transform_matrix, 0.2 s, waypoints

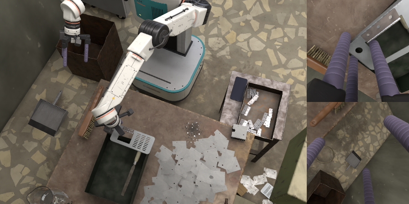R 582 -188 1029, 65 10 -76, 74 14 65, 115. L 755 129 887, -7 4 -100, 44 90 1, 41. Camera 1058 568 2361, -31 -22 -93, -44 90 -7
right matrix: -0.169 0.744 0.646 0.582 0.985 0.139 0.098 -0.188 -0.017 0.653 -0.757 1.029; gripper: 0.115
left matrix: -0.897 0.436 -0.067 0.755 0.434 0.900 0.044 0.129 0.079 0.011 -0.997 0.887; gripper: 0.041

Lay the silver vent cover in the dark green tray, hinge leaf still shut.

right matrix: -0.169 0.744 0.646 0.581 0.985 0.139 0.098 -0.188 -0.016 0.654 -0.757 1.029
left matrix: -0.820 0.571 -0.044 0.760 0.569 0.820 0.061 0.135 0.070 0.025 -0.997 0.885; gripper: 0.031
